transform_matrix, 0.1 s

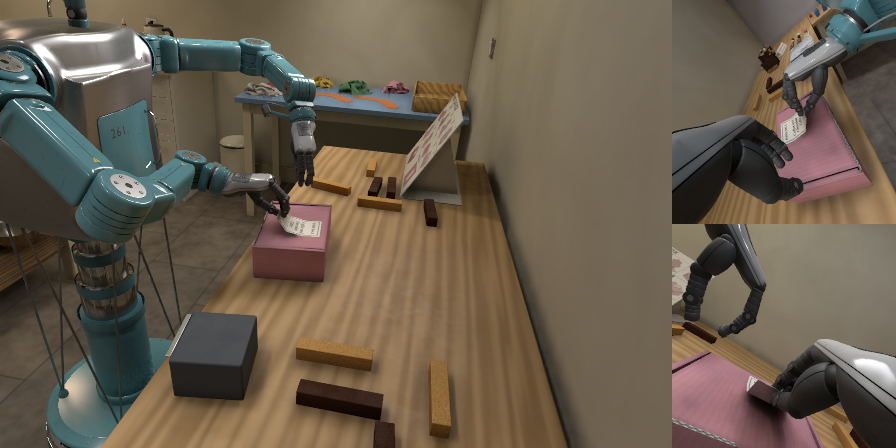R 497 -30 119, 58 17 -80, 82 -12 56, 0, tips 15 40 124, 22 49 125, 4 53 123. L 516 103 152, 0 0 -100, -42 91 0, 26, tips 15 -26 125, 21 -67 125, 4 -67 125. Base. Camera 722 -946 576, -9 88 -46, 99 13 5
right matrix: 0.000 0.818 0.576 0.497 0.979 -0.117 0.166 -0.030 0.203 0.564 -0.801 0.119; gripper: 0.000; thumb: 0.015 0.040 0.124; index: 0.022 0.049 0.125; middle: 0.004 0.053 0.123
left matrix: -0.908 -0.418 -0.001 0.516 -0.418 0.908 0.000 0.103 0.000 0.000 -1.000 0.152; gripper: 0.026; thumb: 0.015 -0.026 0.125; index: 0.021 -0.067 0.125; middle: 0.004 -0.067 0.125
base: 0.000 0.000 0.000

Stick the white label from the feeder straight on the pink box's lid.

right matrix: 0.008 0.842 0.540 0.494 0.981 -0.112 0.159 -0.030 0.195 0.528 -0.826 0.111; thumb: 0.018 0.053 0.119; index: 0.020 0.041 0.121; middle: 0.004 0.050 0.121
left matrix: -0.908 -0.418 -0.001 0.517 -0.418 0.908 0.000 0.103 0.000 0.000 -1.000 0.152; thumb: 0.015 -0.027 0.124; index: 0.021 -0.066 0.125
